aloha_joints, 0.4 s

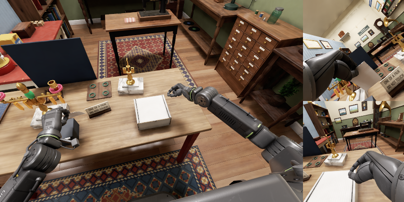R joints 18 47 -30 100 51 -32 61, 565 -202 162, 22 73 -64, 96 -29 0, 0, tips 14 33 102, 14 44 102, 6 37 61, -8 34 54, -18 33 49. L joints -10 45 -15 127 -28 -41 70, 501 260 218, 71 -1 -71, -71 -6 -71, 0, tips 13 -34 103, 20 -42 105, 6 -42 105, -9 -36 47, -18 -36 43. Torso joints 795. Base. Head -12 51. Camera 127 -16 683, 61 -13 -78, -21 -98 0
[-0.181, 0.784, -0.260, 2.225, -0.492, -0.709, 1.225, 0.00, 0.013, -0.034, 0.103, 0.020, -0.042, 0.105, 0.006, -0.042, 0.105, -0.009, -0.036, 0.047, -0.018, -0.036, 0.043, 0.310, 0.827, -0.525, 1.745, 0.895, -0.563, 1.064, 0.00, 0.014, 0.033, 0.102, 0.014, 0.044, 0.102, 0.006, 0.037, 0.061, -0.008, 0.034, 0.054, -0.018, 0.033, 0.049, 0.795, 0.000, 0.000, 0.000, -0.211, 0.889]

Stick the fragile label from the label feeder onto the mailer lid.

[0.112, 0.483, -0.576, 2.177, -0.532, -0.978, 1.009, 0.00, 0.015, -0.047, 0.098, 0.018, -0.037, 0.102, 0.004, -0.032, 0.099, -0.009, -0.036, 0.048, -0.018, -0.036, 0.043, 0.319, 0.829, -0.530, 1.732, 0.912, -0.557, 1.050, 0.09, 0.013, 0.025, 0.104, 0.012, 0.053, 0.105, 0.006, 0.037, 0.062, -0.008, 0.034, 0.055, -0.018, 0.033, 0.050, 0.795, 0.000, 0.000, 0.000, -0.211, 0.889]
